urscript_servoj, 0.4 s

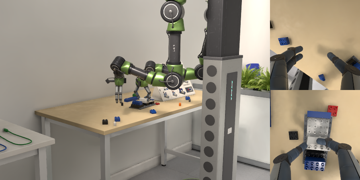R joints -38 4 97 -23 -66 -158, 477 17 837, 5 -16 -99, -96 -27 0, 40, tips 0 -28 144, 12 12 139, -12 45 147. L joints 27 -8 118 39 -97 113, 412 311 883, 0 0 -100, 64 -76 0, 66, tips 0 42 146, 12 -41 147, -12 -41 147. Torso joints 661. Base. Camera -1076 1775 1310, 67 -72 -17, -73 -68 0
servoj([-0.6711, 0.0681, 1.6881, -0.4079, -1.1605, -2.7578]) # right
rq_move(175) # right
set_thumb([0.000, -0.028, 0.144]) # right
set_index([0.012, 0.012, 0.139]) # right
set_middle([-0.012, 0.045, 0.147]) # right
servoj([0.4658, -0.1416, 2.0574, 0.6816, -1.6886, 1.9677]) # left
rq_move(122) # left
set_thumb([0.000, 0.042, 0.146]) # left
set_index([0.012, -0.041, 0.147]) # left
set_middle([-0.012, -0.041, 0.147]) # left
set_torso([0.661])
set_base([0.000, 0.000, 0.0000])

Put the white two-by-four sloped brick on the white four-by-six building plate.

servoj([-0.6581, 0.0675, 1.6682, -0.4111, -1.1301, -2.7598]) # right
rq_move(205) # right
set_thumb([0.000, -0.004, 0.136]) # right
set_index([0.012, 0.013, 0.141]) # right
set_middle([-0.012, 0.009, 0.140]) # right
servoj([0.4646, -0.1400, 2.0560, 0.6809, -1.6887, 1.9690]) # left
set_middle([-0.012, -0.041, 0.146]) # left
set_base([0.000, 0.000, -0.0004])
